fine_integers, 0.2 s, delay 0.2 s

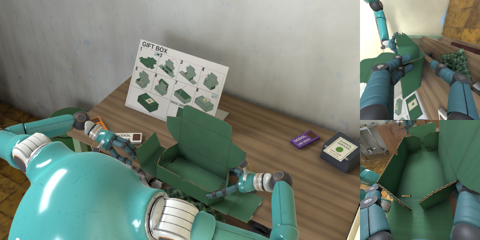R 472 -170 810, -12 91 -41, 99 7 -12, 126, tips 0 -85 140, 12 70 148, -12 69 145. L 402 163 817, 7 -90 -42, -2 42 -91, 35, tips 0 30 146, 12 -24 147, -12 -21 146. Base. Camera -532 -623 2032, 65 40 -65, 52 -85 0
47171,-16968,81015,-14798,-14790,-8308,12610,0,-8541,13969,1151,6950,14756,-1152,6913,14496,40163,16341,81694,-856,26093,-16615,3523,0,2976,14589,1151,-2423,14687,-1152,-2089,14649,0,0,0

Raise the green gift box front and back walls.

47128,-16793,80815,-14785,-14760,-8209,12159,0,-7205,14682,1151,6534,14896,-1151,5103,14846,40308,15618,82708,-49,26526,-16607,1164,0,1894,14314,1152,-1655,14446,-1151,-1743,14515,-2,6,1
